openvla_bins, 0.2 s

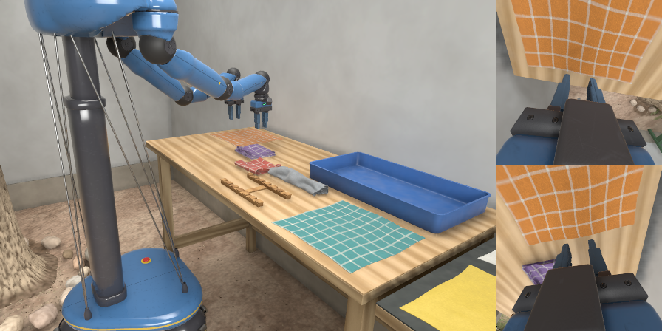R 63 -197 1782, 1 94 34, 84 -19 50, 34. L -74 -265 1980, 1 94 34, -84 20 -50, 34. Base. Camera 478, 1 -95 -32

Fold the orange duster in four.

128 141 133 128 128 128 92 128 141 132 128 128 128 92 128 128 128
